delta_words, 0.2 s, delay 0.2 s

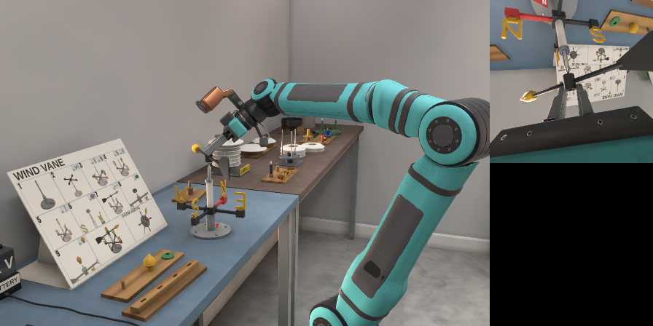R -103 290 1314, -77 64 -1, 1 0 -100, 20. Camera 1340, 0 24 97, 100 1 0

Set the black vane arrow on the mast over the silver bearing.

R down 23 away 1 tipaway 0 close 19
